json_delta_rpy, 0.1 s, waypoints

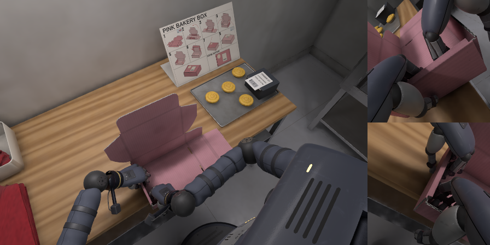R 354 126 829, -11 21 -97, 99 2 -10, 52, tips 15 14 125, 21 80 126, 4 80 125, -13 81 121, -27 83 109. L 459 141 828, 0 -10 -100, 5 99 -10, 4, tips 15 -37 124, 22 -55 125, 4 -56 124, -12 -56 121, -28 -56 109. Base. Camera 132 154 1728, 45 -29 -84, -54 -84 0

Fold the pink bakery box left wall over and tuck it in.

{"right": {"position": {"x": -1.2, "y": -6.0, "z": 21.9}, "rotation": {"roll": -0.3, "pitch": 0.2, "yaw": -0.1}, "thumb": {"thumb_x": 0.2, "thumb_y": 0.6, "thumb_z": 0.1}, "index": {"index_x": 0.2, "index_y": 0.2, "index_z": 0.0}, "middle": {"middle_x": 0.1, "middle_y": -0.8, "middle_z": 0.2}, "ring": {"ring_x": -0.2, "ring_y": -0.1, "ring_z": -0.2}, "little": {"little_x": 0.0, "little_y": 0.1, "little_z": 0.0}}, "left": {"position": {"x": 0.0, "y": -0.7, "z": 0.5}, "rotation": {"roll": -0.1, "pitch": 0.1, "yaw": 0.1}, "grip": 0.00, "thumb": {"thumb_x": 3.6, "thumb_y": -28.5, "thumb_z": -13.2}, "index": {"index_x": -1.8, "index_y": 15.7, "index_z": -6.8}, "middle": {"middle_x": 0.4, "middle_y": 5.5, "middle_z": -2.8}, "ring": {"ring_x": 0.1, "ring_y": 3.9, "ring_z": -1.0}, "little": {"little_x": 0.7, "little_y": 2.9, "little_z": -1.3}}, "base": {"forward": 0.2, "left": 0.0, "turn_left": 0.0}}
